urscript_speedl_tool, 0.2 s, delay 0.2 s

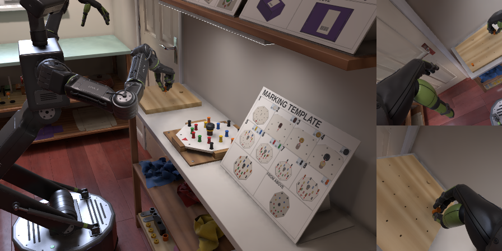R -107 594 1672, 6 100 6, 76 -9 65, 4, tips 15 38 124, 24 58 125, 6 55 125, -10 41 57, -22 41 52. L -446 342 1887, 0 100 0, -92 0 -38, 96, tips 15 12 123, 21 -106 124, 4 -106 125, -13 -107 122, -28 -104 102. Base. Camera 685, 0 42 91, 100 0 0

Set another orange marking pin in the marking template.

speedl(in_tool([-0.224, -0.087, -0.012, -0.01, -0.03, 0.53]), a=5) # right
rq_move(255) # right
set_thumb([0.000, 0.000, 0.000]) # right
set_index([0.000, 0.000, 0.000]) # right
set_middle([0.000, 0.000, 0.000]) # right
set_ring([-0.001, 0.005, -0.004]) # right
set_little([0.000, 0.000, 0.000]) # right
speedl(in_tool([0.000, 0.000, 0.000, 0.00, 0.00, 0.00]), a=5) # left
rq_move(0) # left
set_thumb([0.000, 0.000, 0.000]) # left
set_index([0.000, 0.000, 0.000]) # left
set_middle([0.000, 0.000, 0.000]) # left
set_ring([0.000, 0.000, 0.000]) # left
set_little([0.000, 0.000, 0.000]) # left
set_base([0.000, 0.000, 0.00])
